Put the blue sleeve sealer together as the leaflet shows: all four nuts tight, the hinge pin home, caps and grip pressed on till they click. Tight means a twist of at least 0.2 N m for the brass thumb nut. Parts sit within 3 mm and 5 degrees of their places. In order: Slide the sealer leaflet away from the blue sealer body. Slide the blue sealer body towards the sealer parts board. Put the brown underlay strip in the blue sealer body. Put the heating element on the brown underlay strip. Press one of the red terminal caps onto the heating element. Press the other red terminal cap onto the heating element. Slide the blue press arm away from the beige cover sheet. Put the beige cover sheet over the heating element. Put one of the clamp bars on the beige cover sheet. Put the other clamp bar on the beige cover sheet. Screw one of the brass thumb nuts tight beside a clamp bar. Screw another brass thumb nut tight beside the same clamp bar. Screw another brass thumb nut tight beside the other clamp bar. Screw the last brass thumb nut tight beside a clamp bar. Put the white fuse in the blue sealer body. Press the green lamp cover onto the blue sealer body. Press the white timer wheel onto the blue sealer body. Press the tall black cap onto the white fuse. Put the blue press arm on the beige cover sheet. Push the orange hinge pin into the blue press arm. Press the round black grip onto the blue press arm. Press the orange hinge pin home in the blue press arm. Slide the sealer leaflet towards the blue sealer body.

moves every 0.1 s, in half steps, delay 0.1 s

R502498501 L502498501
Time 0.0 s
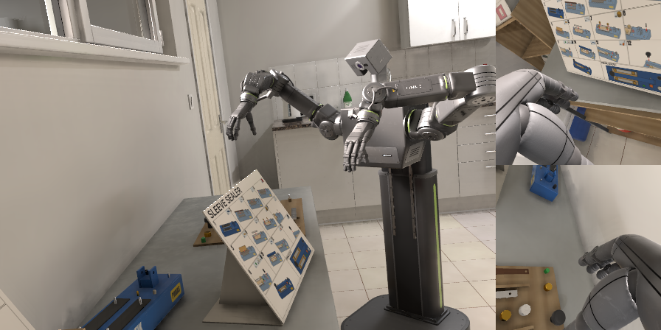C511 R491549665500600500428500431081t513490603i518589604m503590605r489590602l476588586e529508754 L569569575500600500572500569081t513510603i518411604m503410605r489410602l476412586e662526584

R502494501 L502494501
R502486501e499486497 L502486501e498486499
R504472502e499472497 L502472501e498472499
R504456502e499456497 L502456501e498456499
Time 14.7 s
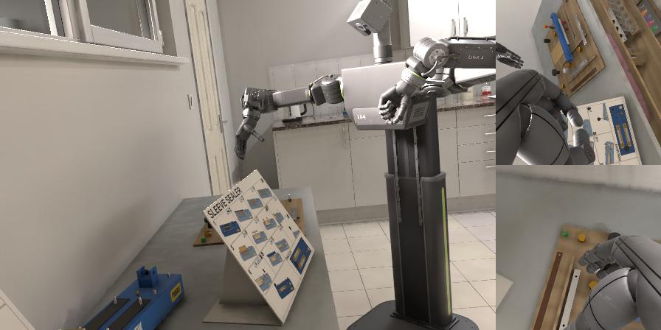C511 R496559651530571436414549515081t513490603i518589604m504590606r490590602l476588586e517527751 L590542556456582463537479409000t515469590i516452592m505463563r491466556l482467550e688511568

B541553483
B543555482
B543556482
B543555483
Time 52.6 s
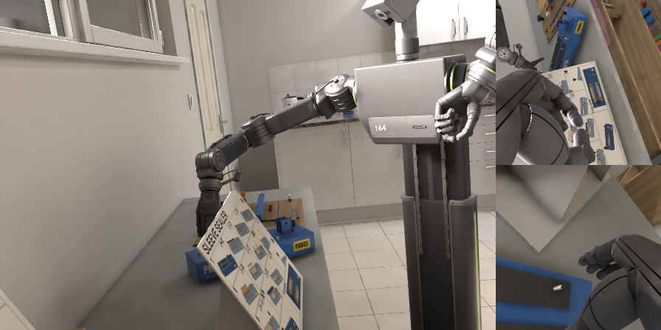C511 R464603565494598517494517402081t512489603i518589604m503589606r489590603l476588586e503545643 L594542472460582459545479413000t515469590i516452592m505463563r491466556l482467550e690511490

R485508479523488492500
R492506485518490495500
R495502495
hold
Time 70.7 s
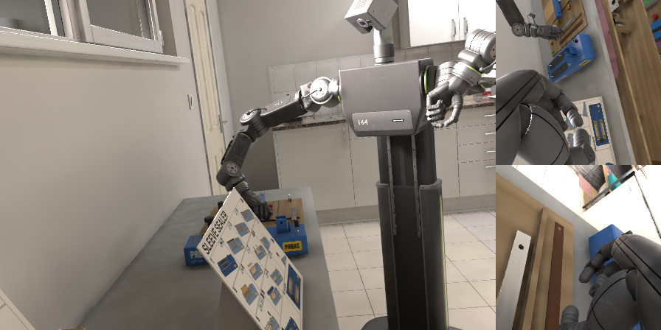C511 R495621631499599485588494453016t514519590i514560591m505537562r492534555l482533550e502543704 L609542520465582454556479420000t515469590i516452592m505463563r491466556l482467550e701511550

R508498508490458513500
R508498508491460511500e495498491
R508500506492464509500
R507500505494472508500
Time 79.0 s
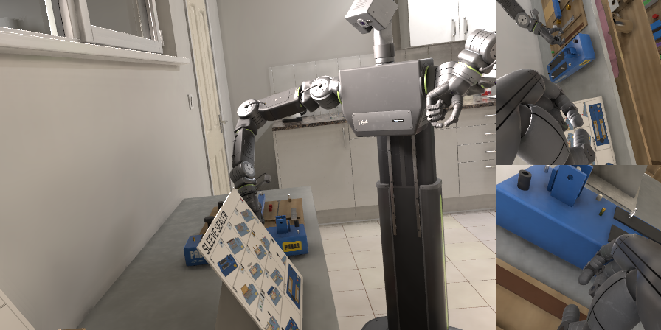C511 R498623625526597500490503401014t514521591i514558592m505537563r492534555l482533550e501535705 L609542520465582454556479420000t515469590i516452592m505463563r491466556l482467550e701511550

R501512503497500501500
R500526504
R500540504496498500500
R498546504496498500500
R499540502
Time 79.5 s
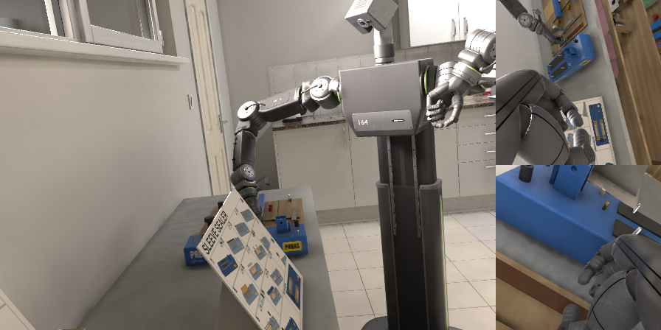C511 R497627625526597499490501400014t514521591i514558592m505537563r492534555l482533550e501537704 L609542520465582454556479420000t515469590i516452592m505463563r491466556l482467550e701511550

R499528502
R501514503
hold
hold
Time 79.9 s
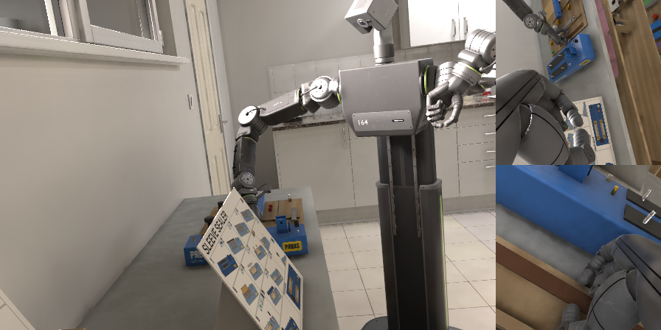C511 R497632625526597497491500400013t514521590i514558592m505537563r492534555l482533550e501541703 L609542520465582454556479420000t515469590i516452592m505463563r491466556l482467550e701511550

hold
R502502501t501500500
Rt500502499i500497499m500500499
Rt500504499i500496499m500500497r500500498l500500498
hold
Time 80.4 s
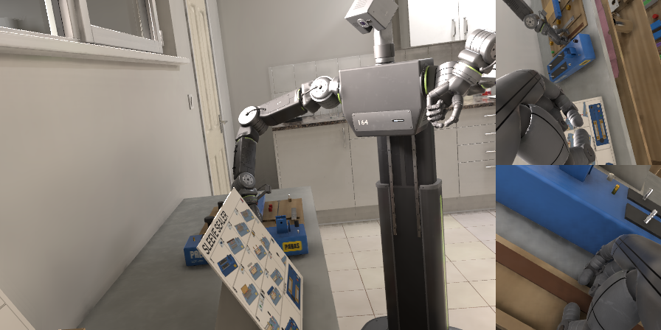C511 R497632625526597498491500400012t514522590i514557591m505537562r492534555l482533550e501542703 L609542520465582454556479420000t515469590i516452592m505463563r491466556l482467550e701511550

Ri500497499m500500497r500500497
Rt500499501i500502501m500500502r500500502l500500501
Rr500500502
Rt500498501
Rt500498501l500500501
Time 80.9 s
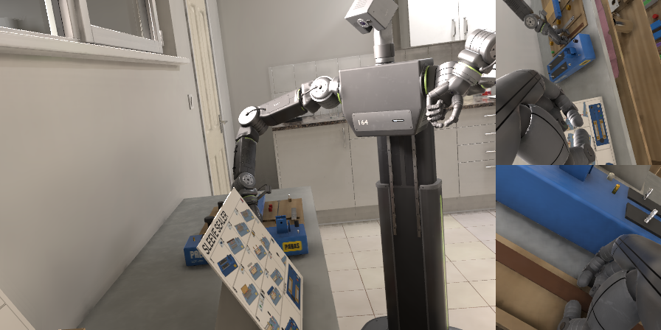C511 R497632625526597498491500400009t514524590i515555591m505536561r492534555l482533549e501542703 L609542520465582454556479420000t515469590i516452592m505463563r491466556l482467550e701511550

Rt500498501
Rt500502501i500497501
Rt500504501i500496501
Ri500495500
Ri500495500
R502500501t500503500i501495500
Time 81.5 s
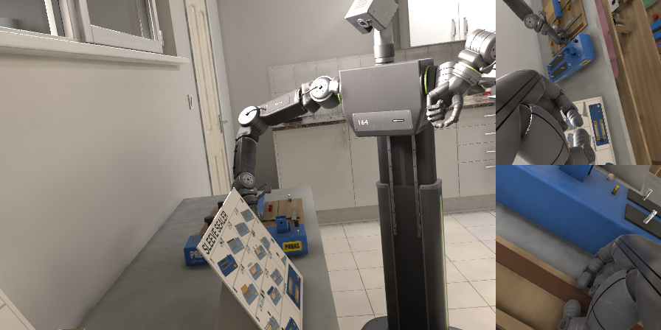C511 R497632625526597498491500400007t514525591i515552592m505537562r492534555l482533550e501542703 L609542520465582454556479420000t515469590i516452592m505463563r491466556l482467550e701511550

Rt500500499i500497499
Rt500502498i501496497m500500497r500500498l500500498
Rl501500498
R501500503t501505498i501495498r500500497
Rt500504499i500496499m500500497l501500498
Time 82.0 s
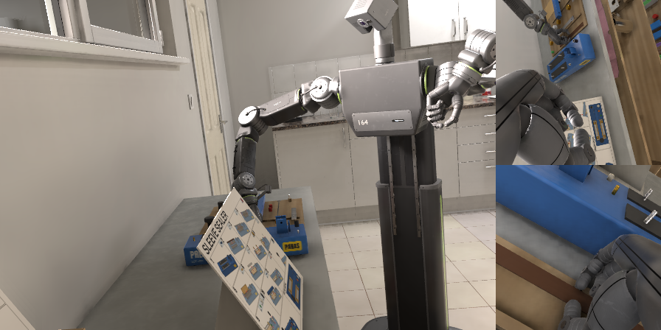C511 R497632625526597498491500400006t514525590i515551592m506537560r492534554l482533549e501542703 L609542520465582454556479420000t515469590i516452592m505463563r491466556l482467550e701511550

Rt500503499r500500498
Rl500500498
Rr499501499l500501499
hold
R499496502
R501482503
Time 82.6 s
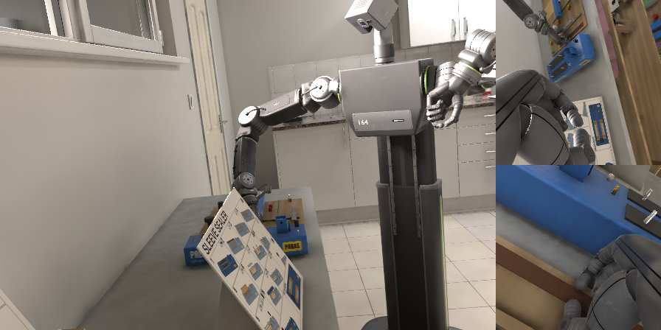C511 R497632625526597498491500400006t514525590i515551592m506537557r492534551l482534546e501541703 L609542520465582454556479420000t515469590i516452592m505463563r491466556l482467550e701511550

R502460501
R502432501
R500408500
R497388497
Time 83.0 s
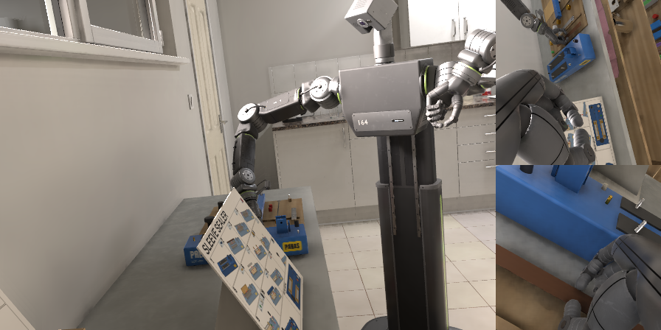C511 R497627625526597498491500400006t514525590i515551592m506537557r491534551l482534546e501538705 L608542520465582454556479420000t515469590i516452592m505463563r491466556l482467550e701511550

R488382486
R469390465500498500500i501496498
R449412441501496498500t501504499r500501499
R430446420503496499500m500500499l500500499
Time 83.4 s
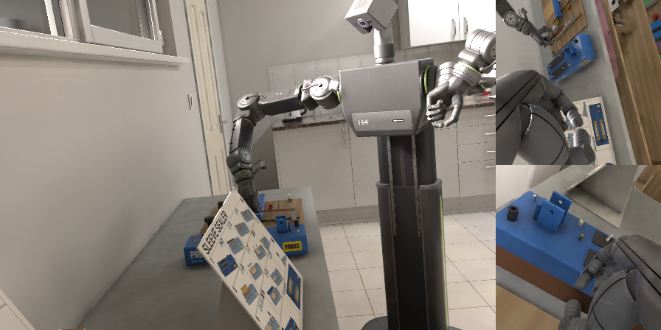C511 R495608623525597498491500400006t514525590i515551592m506537557r491534551l482534546e502528709 L609542520465582454556479420000t515469590i516452592m505463563r491466556l482467550e701511550

R420472407503496499500t500503499
R415490403502496501500
R418500406502496501500m500500501e478560388
R428518419502496501500e485550389
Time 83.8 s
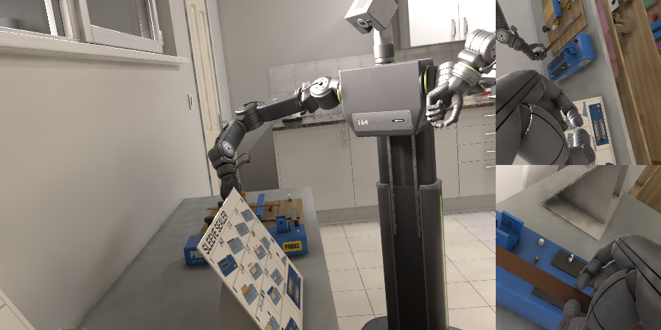C511 R482601608526596500494502400006t515525591i515551592m506537556r491535550l482534545e498537697 L608542520465582454556479420000t515469590i516452592m505463563r491466556l482467550e701511550

R445532435t500504498m500501500
R466542462501498503500t501505498i501496498
R486540483m500500498r500500499
R496528498
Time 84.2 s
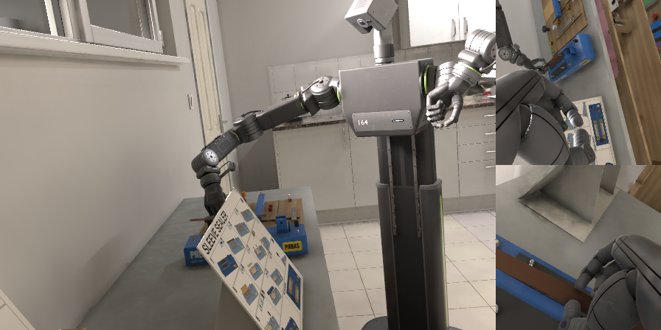C511 R471605596527596502496503400007t514525591i515551592m506537557r491535550l482534545e496545680 L609542520465582454556479420000t515469590i516452592m505463563r491466556l482467550e701511550

Rt500504498i500496498m500500499l500500499
Rt500503499
R502500501m500500501r500500501l501500500
Ri500497499l501500501
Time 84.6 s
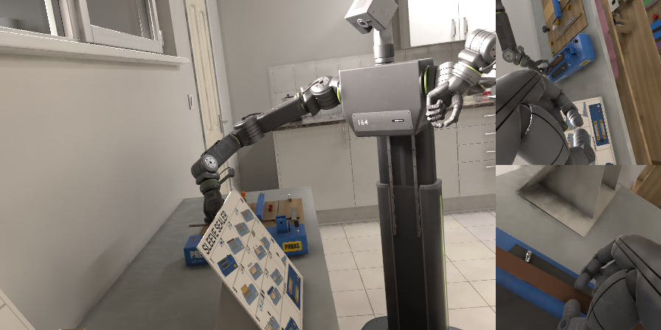C511 R470608595526596502496503400007t515525591i515551592m506537555r491535549l482534545e496547678 L609542520465582454556479420000t515469590i516452592m505463563r491466556l482467550e701511550

R502502501498500499500m500500502
R502514501497500497500
R502524501494500493500
R502532501495498491500
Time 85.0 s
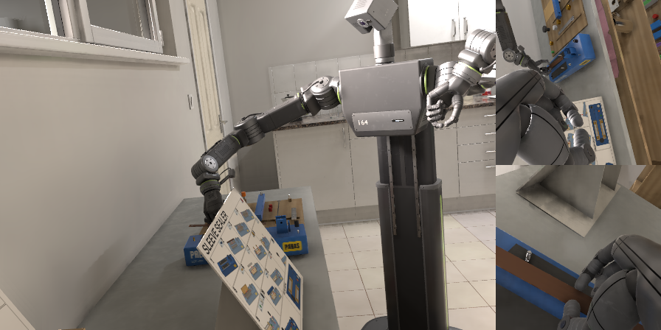C511 R471609595527596501496502400007t515525591i515551592m506537557r492535550l482534545e497547678 L609542520465582454556479420000t515469590i516452592m505463563r491466556l482467550e701511550

R503532499495498491500
hold
R502508501
hold
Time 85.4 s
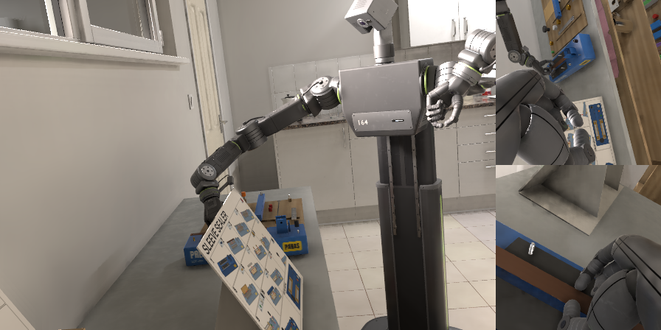C511 R471615595532595499497500400007t515525591i515551592m506537557r492535550l482534546e498551675 L609542520465582454556479420000t515469590i516452592m505463563r491466556l482467550e701511550

hold
hold
R501502503497500501500
R501502503496498500500
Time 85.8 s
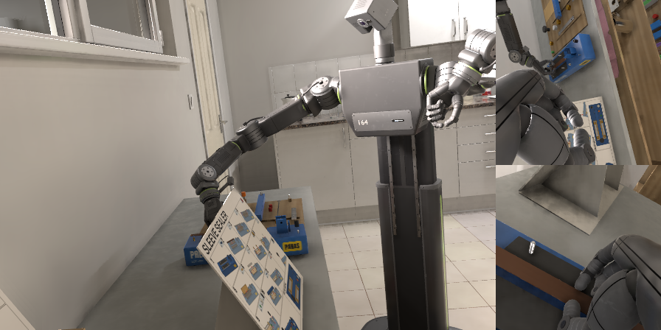C511 R471615595532595499497499400007t515525591i515551592m506537557r492535550l482534546e498551675 L609542520465582454556479420000t515469590i516452592m505463563r491466556l482467550e701511550

R502502505
R503502503
hold
hold
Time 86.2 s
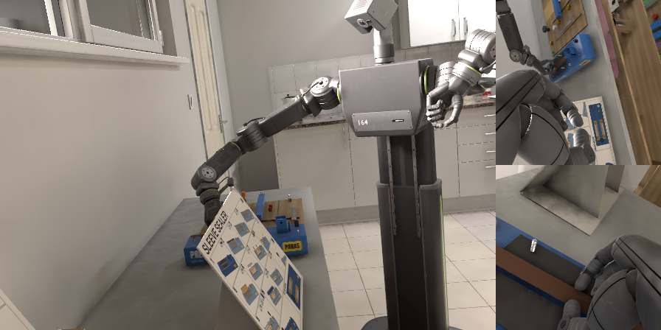C511 R471615595532595497498498400007t515525591i515551592m506537557r492535550l482534546e498552676 L609542520465582454556479420000t515469590i516452592m505463563r491466556l482467550e701511550

R501500503
R501502503
R499502502
R500502500
R501502498
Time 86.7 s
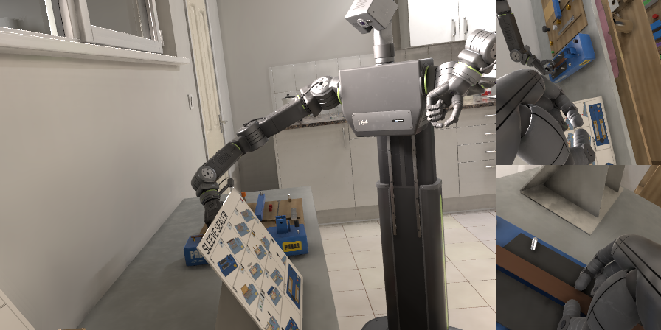C511 R471616595532595497498498400007t515525591i515551592m506537557r492535550l482534546e498552675 L609542520465582454556479420000t515469590i516452592m505463563r491466556l482467550e701511550

hold
R504500500
hold
hold
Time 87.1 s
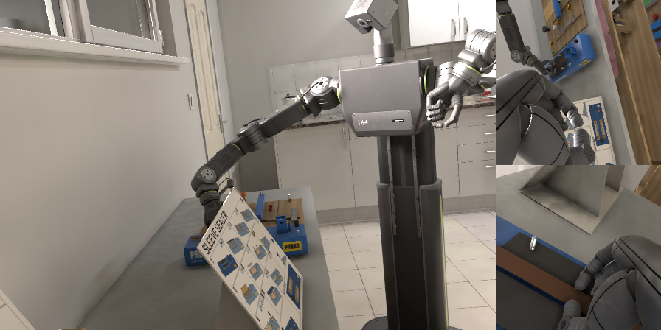C511 R471616595532595497498498400007t515525591i515551592m506537557r492535550l482534546e498553675 L609542520465582454556479420000t515469590i516452592m505463563r491466556l482467550e701511550

hold
R502500501
R502504501
R502506501
hold
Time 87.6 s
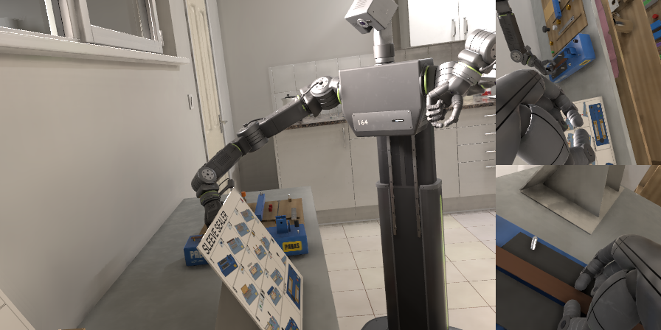C511 R471617595532595497498498400007t515525591i515551592m506537557r492535550l482534546e498553675 L609542520465582454556479420000t515469590i516452592m505463563r491466556l482467550e701511550

hold
hold
Rt500502499i500498499
Rt500501500i500499500
Rt500499500i500501500
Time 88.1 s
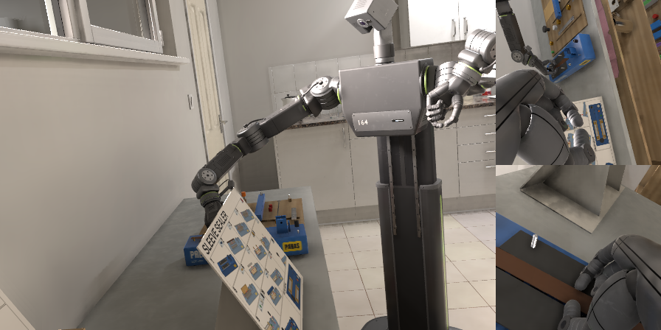C511 R471617595532595497498498400007t515525591i515551592m506537557r492535550l482534546e499553674 L609542520465582454556479420000t515469590i516452592m505463563r491466556l482467550e701511550

Rt500498500i500502500
Rt500497500i500503500
Rt499496500i499506500m500500502r500500502l500500501
Rt499498500m500499504
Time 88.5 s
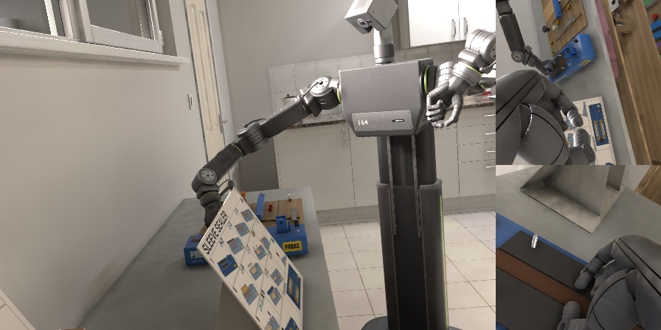C511 R471617595532595497498498400010t515523591i515553592m506537557r492535550l482534546e499553675 L609542520465582454556479420000t515469590i516452592m505463563r491466556l482467550e701511550

hold
Ri500501499m500500503r500500502l500500501
Rl500500501
Rl500500501
R501496503t501500500r500500501l500500501
Rl500500501
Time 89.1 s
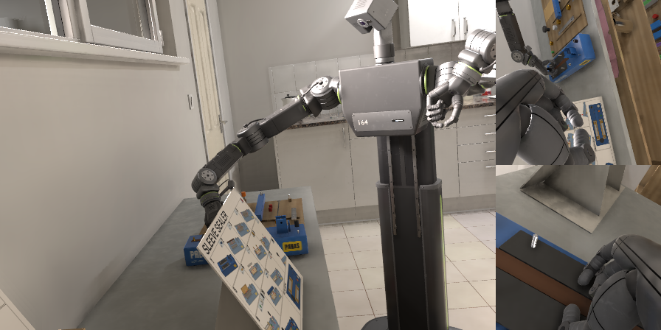C511 R471617595532595497498498400013t514521591i514557591m506537562r492535554l482534548e499553675 L609542520465582454556479420000t515469590i516452592m505463563r491466556l482467550e701511550

Rl500500501
R502494501r500499501
R502488501l500500501
R502480501
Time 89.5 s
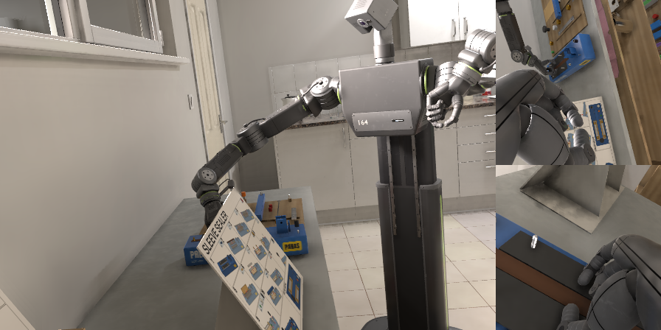C511 R471617595532595497498498400013t514521591i514557591m506537562r492535555l482534549e498553675 L609542520465582454556479420000t515469590i516452592m505463563r491466556l482467550e701511550

R502472501
R502470501l501499501
R502478501
R501488503
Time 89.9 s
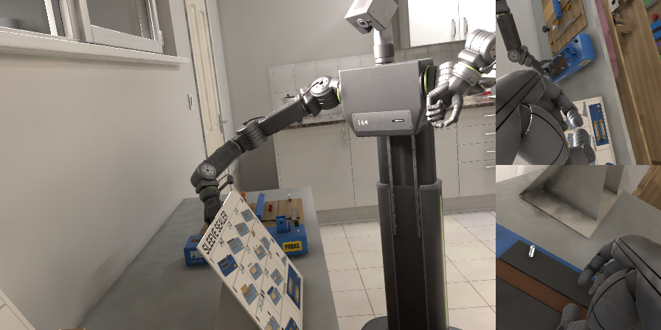C511 R471613595531595497498498400013t514521591i514557591m506537562r492534555l482533550e498551676 L609542520465582454556479420000t515469590i516452592m505463563r491466556l482467550e701511550

hold
hold
hold
R506498507500496500500
R512498512497490501500
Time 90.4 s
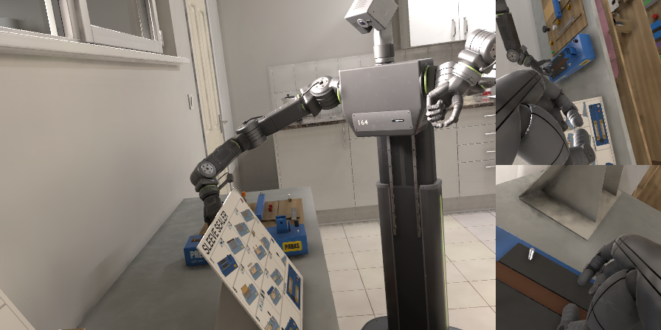C511 R471612595532595497498498400013t514521591i514557591m506537562r492534555l482533550e498551677 L609542520465582454556479420000t515469590i516452592m505463563r491466556l482467550e701511550

R521498522497480503500
R528498532496470505500t500503499i500497500
R533498540495462507500t500502499i500498499
R536496544495458507500t500504499i501496499m500500498r500500498l500500498
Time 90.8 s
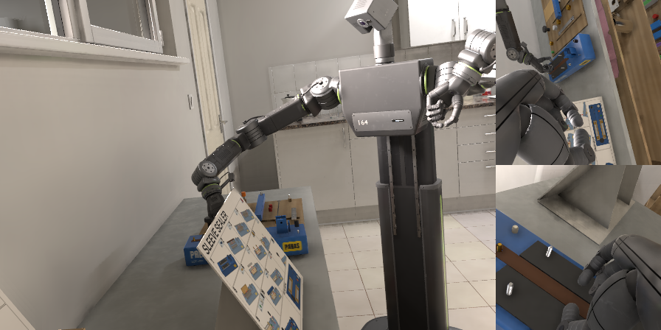C511 R474612599530595499511496401012t514522591i514556591m506537562r492534555l482533550e498550679 L609542520465582454556479420000t515469590i516452592m505463563r491466556l482467550e701511550

R539496545495456507500t500501500i500499500m500500501r500500501l500499500
R540498548495456507500t500501500i500498500m499500500r500500499l500500499
R540498548494456508500i500500501m500500501r500500501l500500501
R539498547492454508500i500499500
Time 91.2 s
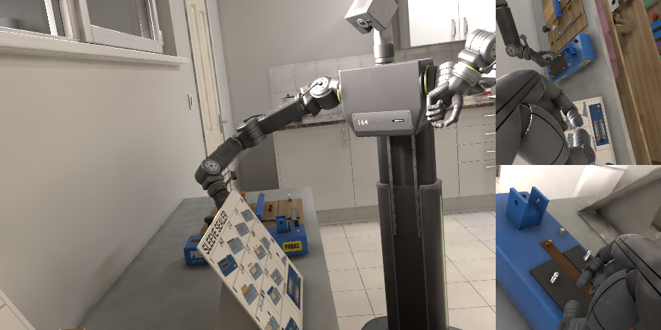C511 R480612607525597503536494407008t514524590i515554591m505537562r492534555l482533549e498549684 L609542520465582454556479420000t515469590i516452592m505463563r491466556l482467550e701511550

R539496547493454506500t500503499i500496499m500500498r500500499l500500499
R540496548495454507500t500501500i500500501m500500501r500500501l500500501
R540496548495456507500i500501501e498480521
R540498548495456507500t500499501r500500501e499480522
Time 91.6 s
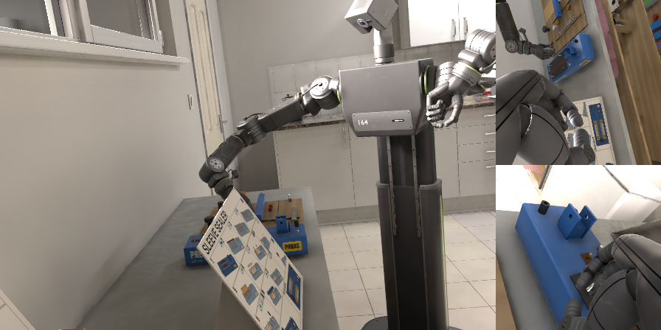C511 R487611615519598505560492420006t514526590i515552592m505537561r492534555l482533549e498548689 L609542520465582454556479420000t515469590i516452592m505463563r491466556l482467550e701511550

R540498548495454507500i500501500
R540498548495454507500
R540498550494454508500
R540498550494456508500
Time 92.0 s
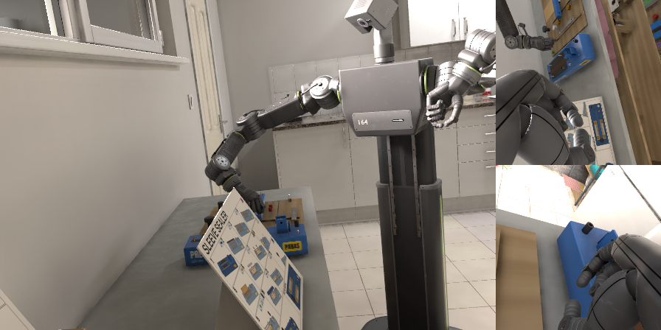C511 R493611623513599506579493439008t514525591i515554592m505537563r492534556l482533550e499544693 L609542520465582454556479420000t515469590i516452592m505463563r491466556l482467550e701510550

R540498550495454507500
R540498548495454507500
R540496548495456507500
R540498548495456507500
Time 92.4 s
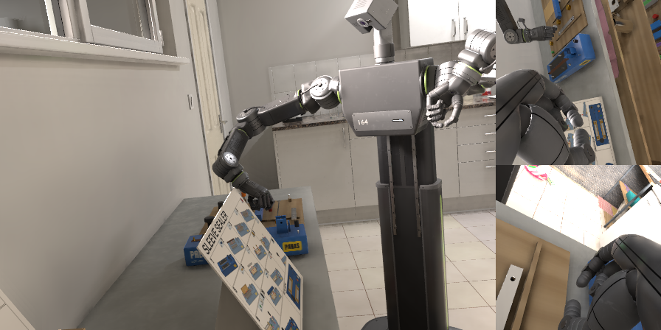C511 R500611631506600505593496463008t514525591i515554592m505537563r492534556l482533550e499541698 L609542520465582454556479420000t515469590i516452592m505463563r491466556l482467550e701510550

R540498550495456507500
R539498547495456507500
R537498546495458507500
R533498540495462507500
